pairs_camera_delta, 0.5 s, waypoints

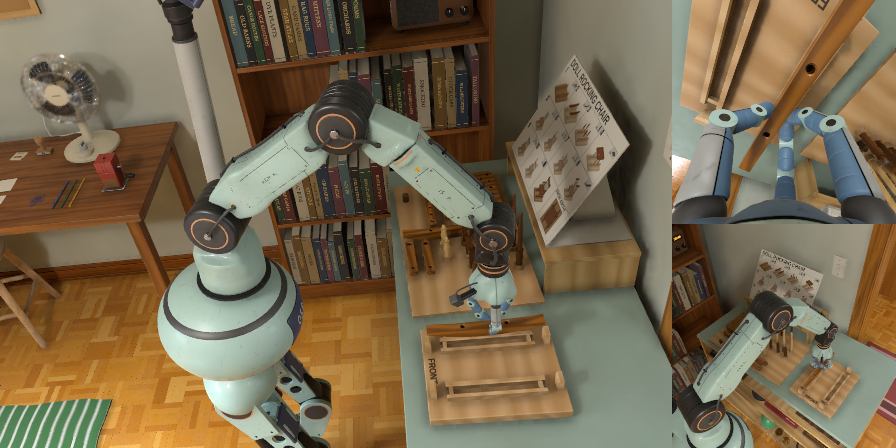R 323 202 1351, 12 78 62, 1 -62 78, 12, tips 0 -21 147, 6 8 144, -7 8 143. Base. Camera 1165, -15 -76 -63

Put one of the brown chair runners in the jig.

position x=+11 y=+74 z=-67 rotation rx=-0.9 ry=+0.3 rz=+0.7 grip=-12 thumb thumb_x=+0 thumb_y=+14 thumb_z=-6 index index_x=-6 index_y=-9 index_z=-5 middle middle_x=+6 middle_y=-8 middle_z=-4
